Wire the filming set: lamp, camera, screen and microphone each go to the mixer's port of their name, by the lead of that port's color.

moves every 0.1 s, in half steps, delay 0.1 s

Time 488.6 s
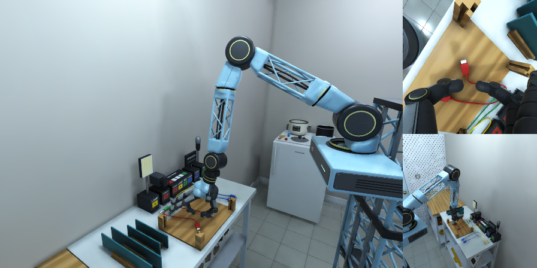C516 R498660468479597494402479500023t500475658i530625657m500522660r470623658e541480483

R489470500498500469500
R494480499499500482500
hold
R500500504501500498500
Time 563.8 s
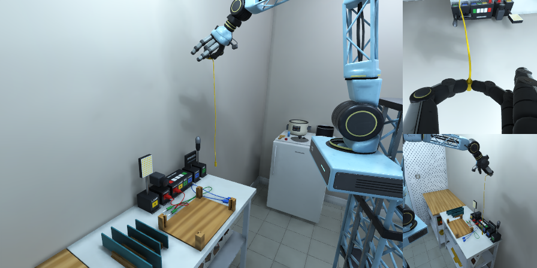C516 R511483564446577535438492422006t500483658i530606672m500512661r470595676e629418457

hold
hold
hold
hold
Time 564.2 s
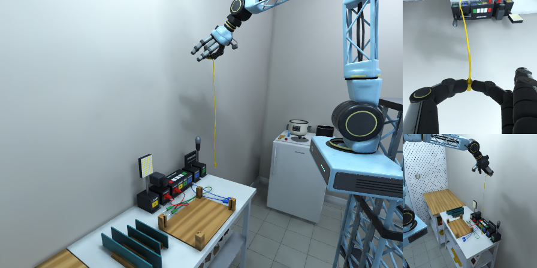C516 R511483564446577535438492422006t500483658i530606672m500512661r470595676e629418457

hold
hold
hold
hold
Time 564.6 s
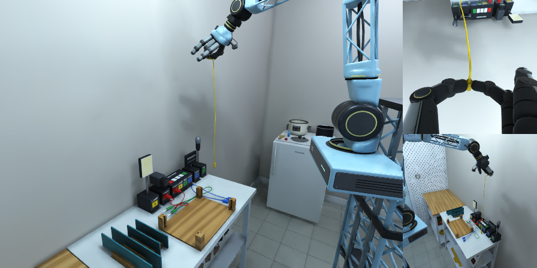C516 R511483564446577535438492422006t500483658i530606672m500512661r470595676e629418457

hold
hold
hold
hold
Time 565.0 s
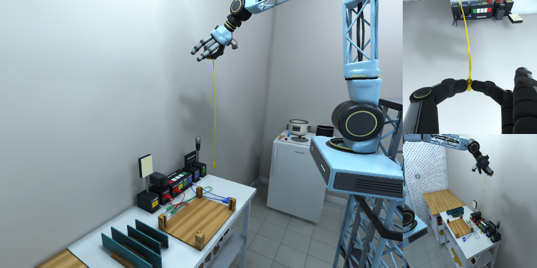C516 R511483564446577535438492422006t500483658i530606672m500512661r470595676e629418457

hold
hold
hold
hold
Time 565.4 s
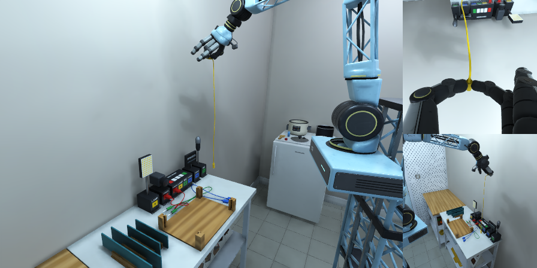C516 R511483564446577535438492422006t500483658i530606672m500512661r470595676e629418457

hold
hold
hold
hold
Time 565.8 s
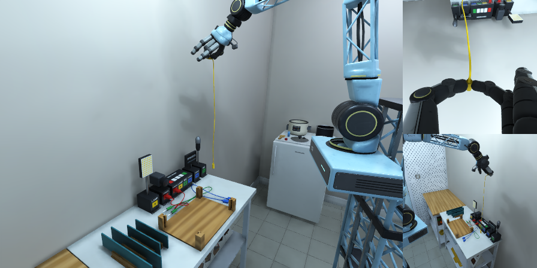C516 R511483564446577535438492422006t500483658i530606672m500512661r470595676e629418457

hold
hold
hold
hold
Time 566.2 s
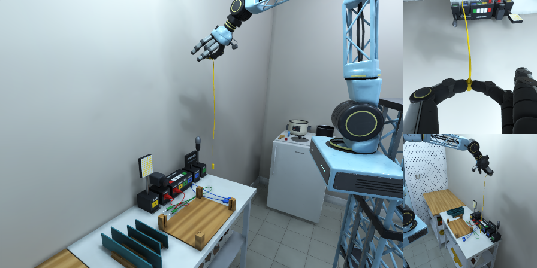C516 R511483564446577535438492422006t500483658i530606672m500512661r470595676e629418457

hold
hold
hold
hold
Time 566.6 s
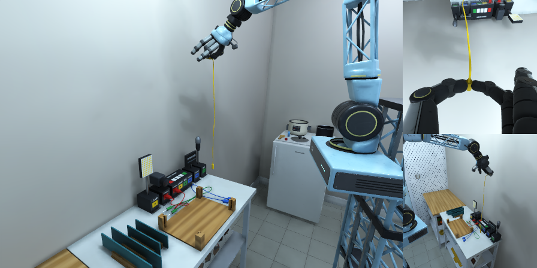C516 R511483564446577535438492422006t500483658i530606672m500512661r470595676e629418457

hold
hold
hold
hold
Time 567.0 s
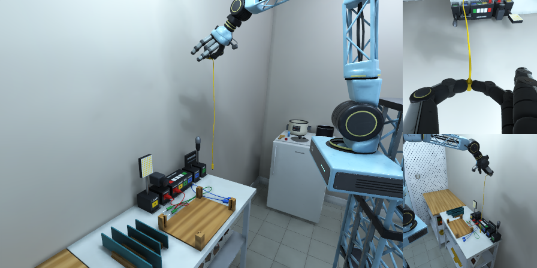C516 R511483564446577535438492422006t500483658i530606672m500512661r470595676e629418457

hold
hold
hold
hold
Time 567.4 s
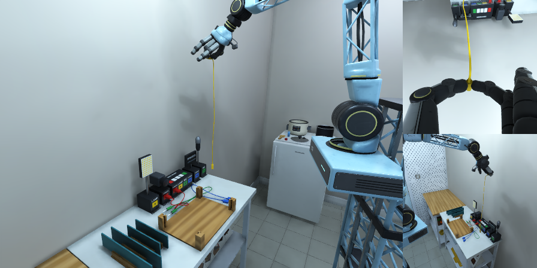C516 R511483564446577535438492422006t500483658i530606672m500512661r470595676e629418457

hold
R493498466498500499500
R483496432
R477494405497500497500
